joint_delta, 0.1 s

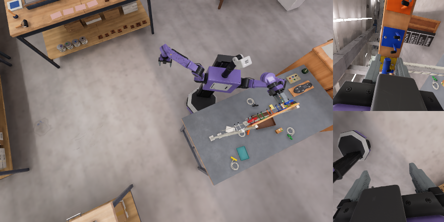R joints 159 7 -112 76 155 132 24, 78 -613 452, 0 0 -100, 0 -100 0, 94. L joints 158 53 90 106 -73 -135 16, 402 319 659, 84 54 -6, -5 -3 -100, 36. Torso joints 644. Base. Camera 865 -479 1635, -26 -4 -96, -15 99 -1

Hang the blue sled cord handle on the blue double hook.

R500501500500500500500500 L479508503492459533469500 B500500500
